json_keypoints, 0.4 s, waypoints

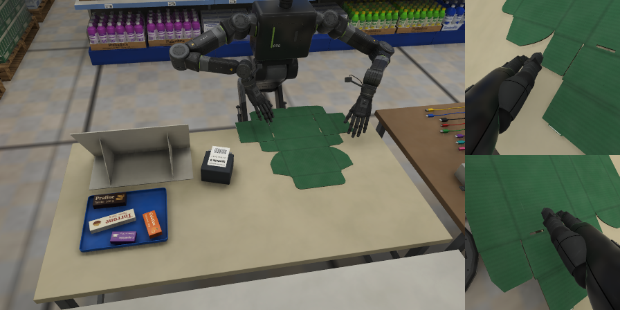R 295 -182 841, -20 -9 -98, 75 63 -21, 30, tips 55 104 75, 27 144 96, 4 153 102, -17 145 97, -40 121 88. L 439 269 831, -21 3 -98, -86 46 20, 29, tips 55 -104 74, 27 -143 97, 4 -153 102, -17 -145 98, -40 -121 88. Base. Camera 1577 -539 1843, -69 14 -71, 17 99 2
{"right": {"points": [318.9, -170.9, 957.8, 276.7, -197.9, 846.0, 314.0, -166.6, 835.4], "thumb": [55.1, 103.5, 74.8], "index": [26.7, 143.8, 96.3], "middle": [4.0, 152.9, 102.2], "ring": [-17.3, 144.7, 97.2], "little": [-39.5, 120.6, 88.2]}, "left": {"points": [464.5, 265.7, 948.3, 417.8, 280.4, 836.0, 460.4, 257.7, 826.1], "thumb": [55.2, -103.8, 74.1], "index": [26.7, -143.1, 96.6], "middle": [4.4, -153.1, 101.6], "ring": [-17.4, -144.6, 97.9], "little": [-39.5, -120.9, 87.9]}, "base": [0.0, 0.0, 0.000]}

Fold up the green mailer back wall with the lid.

{"right": {"points": [275.1, -115.5, 923.0, 259.8, -141.5, 804.2, 281.4, -96.7, 802.0], "thumb": [55.2, 103.5, 74.8], "index": [26.8, 143.6, 95.8], "middle": [3.6, 152.4, 102.9], "ring": [-17.3, 144.7, 98.0], "little": [-40.1, 122.8, 85.2]}, "left": {"points": [502.1, 318.0, 924.6, 484.9, 324.3, 803.5, 518.3, 288.5, 806.8], "thumb": [55.7, -103.9, 73.5], "middle": [5.0, -153.4, 102.4], "ring": [-17.3, -144.6, 97.9], "little": [-40.0, -122.9, 85.2]}, "base": [0.0, 0.1, 0.000]}
